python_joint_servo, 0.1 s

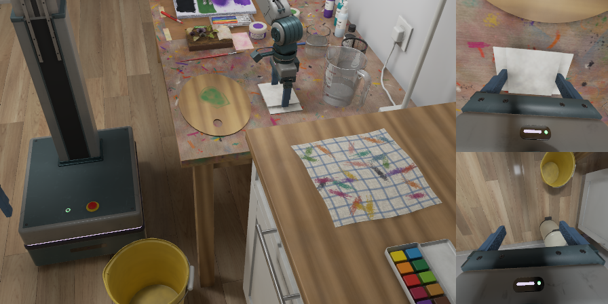R joints 44 -14 46 -5 -92 11, 710 -62 905, -4 7 -100, 3 100 7, 110. L joints -22 56 71 65 -59 71, 290 700 781, 0 0 -100, -100 0 0, 99. Torso joints 904. Camera 1356 294 1641, -69 16 -70, 21 98 2
right.servo_j([0.763, -0.240, 0.808, -0.094, -1.605, 0.198])
right.gripper.move(0.110)
left.servo_j([-0.376, 0.984, 1.232, 1.129, -1.022, 1.243])
left.gripper.move(0.099)
torso.move(0.904)

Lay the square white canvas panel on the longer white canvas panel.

right.servo_j([0.764, -0.240, 0.807, -0.094, -1.605, 0.198])
left.servo_j([-0.367, 0.975, 1.226, 1.111, -1.024, 1.244])
left.gripper.move(0.110)
